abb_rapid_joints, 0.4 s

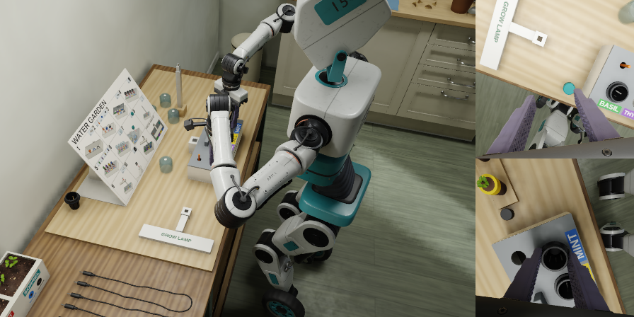R joints 108 10 -107 95 -73 75 5, 412 10 113, 0 1 -100, -97 25 0, 41. L joints 96 82 -73 135 -73 105 -79, 290 320 190, 0 0 -100, 71 -70 0, 61. Torso joints 327. Base. Camera -142 1102 1148, 29 -64 -71, -88 -47 6
T_ROB_R: MoveAbsJ [108.0,10.0,-106.8,95.3,-72.9,75.2,4.9], vmax, fine, tool0;
T_ROB_R: g_MoveTo 41.3;
T_ROB_L: MoveAbsJ [96.2,82.3,-73.1,135.2,-72.9,105.3,-79.2], vmax, fine, tool0;
T_ROB_L: g_MoveTo 60.7;
Set_torso [326.8];
Set_base [0.0,0.0,0.0];

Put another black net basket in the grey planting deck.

T_ROB_R: MoveAbsJ [107.1,9.9,-107.5,95.5,-73.9,74.2,5.4], vmax, fine, tool0;
T_ROB_R: g_MoveTo 58.3;
